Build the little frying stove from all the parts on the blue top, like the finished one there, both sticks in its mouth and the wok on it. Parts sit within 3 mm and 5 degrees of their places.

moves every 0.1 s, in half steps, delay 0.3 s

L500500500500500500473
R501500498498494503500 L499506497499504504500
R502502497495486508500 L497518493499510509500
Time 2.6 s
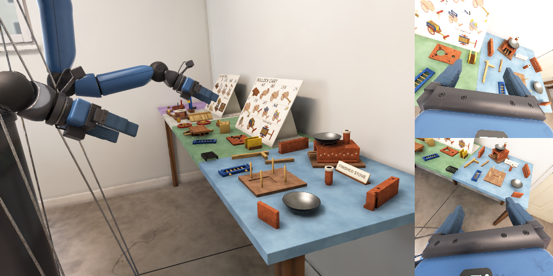C516 R449536405569554548568473432094e331485381 L503536515584554510524479405094e379506480

R503504495487472513500 L496532488500520522500
R503506492479456522500 L495544482500534536500
R502508489471446526500 L494548480502544544500
R500508486464438526500 L490552479508552550500
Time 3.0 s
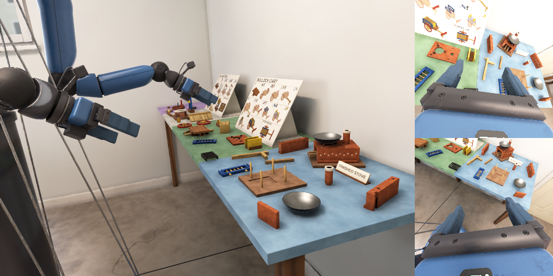C516 R449537404560560553577473442094e337488387 L502540514579561503518481403074e382506481

R500508481456434524500 L485550478513556554500
R500506478452432519500 L483546482519558555500
R501504479452432511500 L483542486524558551500
R504504479450432503500 L482540491528558549500
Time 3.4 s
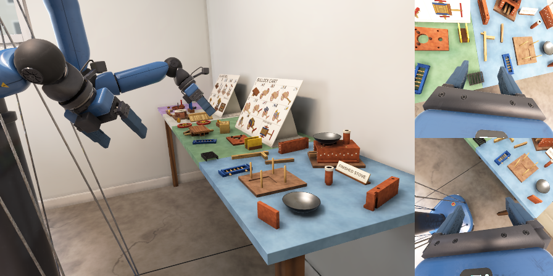C516 R449539401523582552597480488094e357500383 L500551509549585483487488402067e398506488

R507502478450432496500 L482540495531558547500
R510500478450434489500 L485538497535558542500
R513500477453434481500 L488536497538558537500
R517500478458434473500 L491536499543560533500
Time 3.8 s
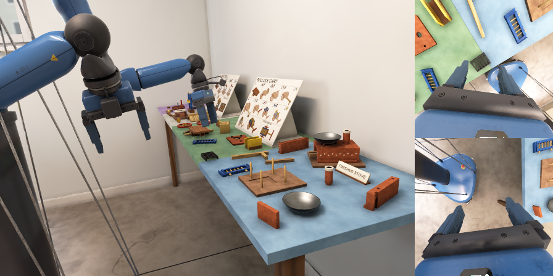C516 R450540396500597522589490544094e374505376 L496561507507599490448495415067e415503492

R520498477464436467500 L492536502544558528500
R520498480469438463500 L494536501542552523500
R522496485475444465500 L495538504537544517500
R519496489485454469500 L496538507525530509500
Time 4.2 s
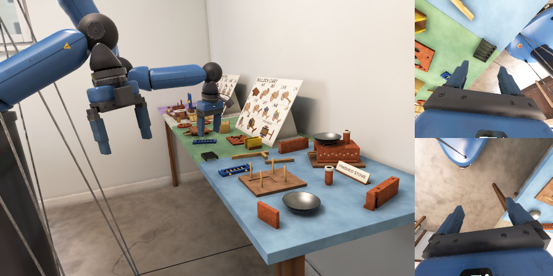C516 R454540391516598493556497583094e372504371 L494569507483596524416499445067e425501488

R517496492490466475500 L495536508514518504500
R513496492495480485500 L496528509
R509498494498490492500 L497516508
L499506504
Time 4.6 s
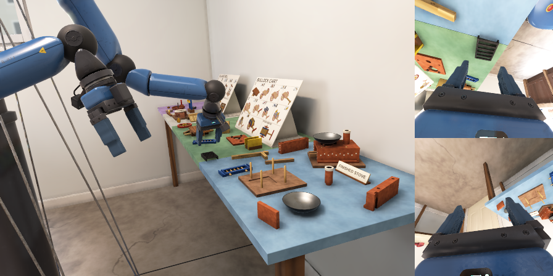C516 R458539388542590490522500597094e361501366 L493578508484587547405500467067e428500484

hold
R500500500 L500500500
hold
hold
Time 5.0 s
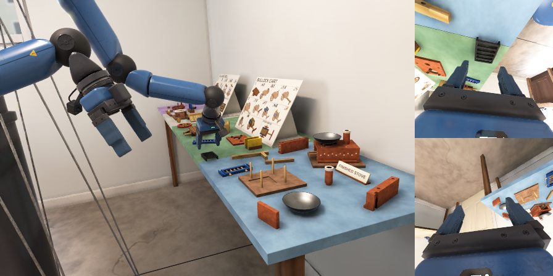C516 R460539388545589491518500598094e359500366 L493580509484587547405500468067e428499484

L498508506
L500518512
L496528517
L494534520
L492532516
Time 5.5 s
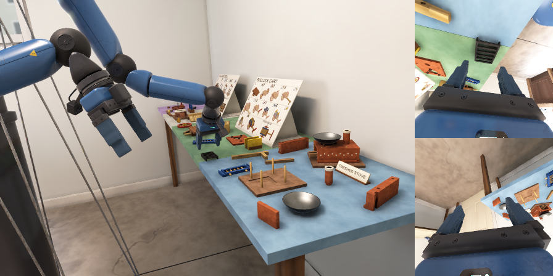C516 R460539388545589491518500598094e359500366 L493581510484587547405500468067e429499484

L494524513500500500478
L497514508
L499506504
L499502502
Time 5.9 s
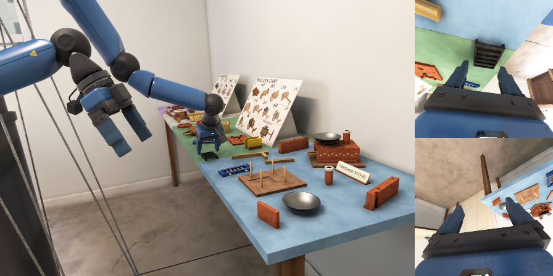C516 R460539388545589491518500598094e359500366 L491588514484587547405500468067e431498486

hold
hold
hold
hold
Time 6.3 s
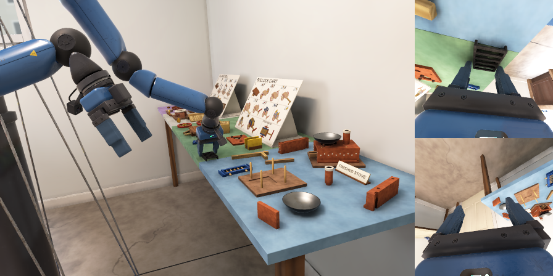C516 R460539388545589491518500598094e359500366 L491589515484587547405500468051e432497486

L498482499
L500460493
L499434468
L500416442
L499408425
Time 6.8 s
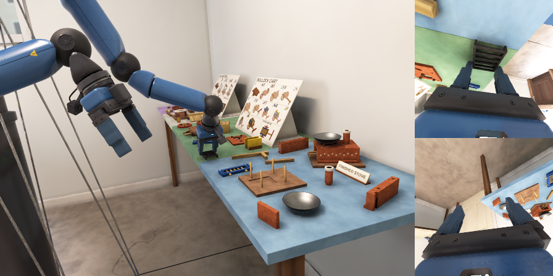C516 R460539388545589491518500598094e359500366 L491585514484587547405500468050e429499486

L499410418
L498424427
L500440442
L501460462
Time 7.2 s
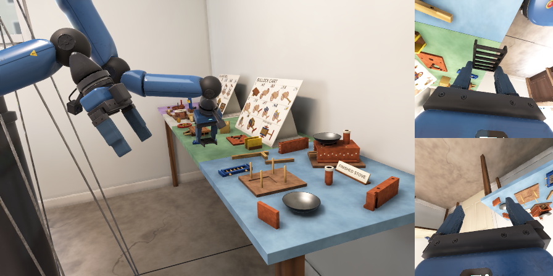C516 R459539388545589491518500598094e359500366 L491566499485587547405501468050e422502482

L501474477
hold
hold
hold
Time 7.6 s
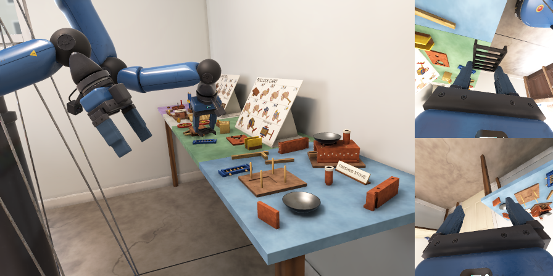C516 R460539388545589491518500598094e359500366 L491557490484587547405500468050e422501479

B501500500
L500498500 B504499501
B509498502
B514497503
B519496504
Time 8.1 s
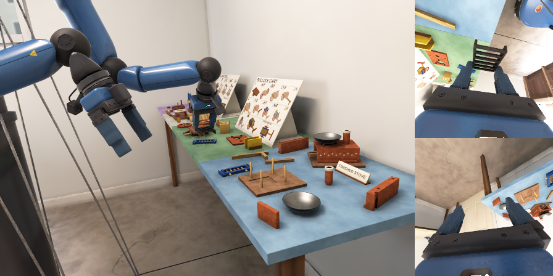C516 R460539388545589491518500598094e360500366 L491557490484587547405500468050e423501479

B523495506
B527494507
B531494507
B533493507
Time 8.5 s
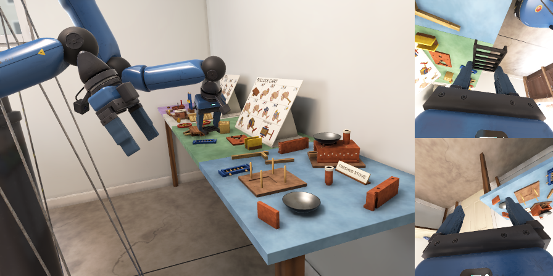C516 R467539387546589492517500599094e368500364 L497556490484587547406500467050e430501478

B535493508
B537492509
B539492510
B540492510
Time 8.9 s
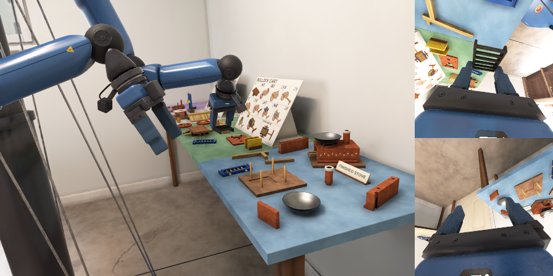C516 R482539386546589493515500599094e384500361 L509556489482587547407500464050e443501476

B540492509
B540492509
B539492509
B537492509
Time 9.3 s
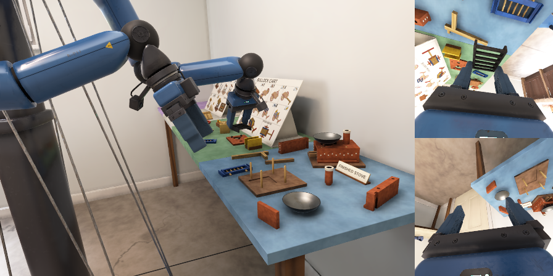C516 R500539386546589494512500599094e404500357 L525556490481587546408500462050e459501474

B535493508
B533494508
B530494507
B526494506
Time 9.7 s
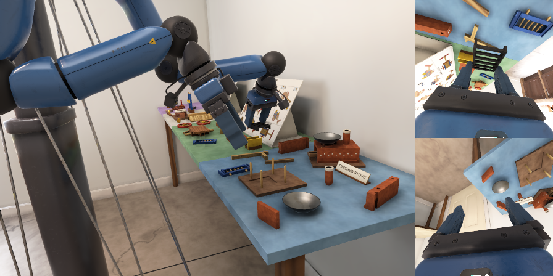C516 R519539386546589495509500600094e422500355 L540557490480587545409500459050e475501473

B522495505
B517497504
B513497503
B508498502
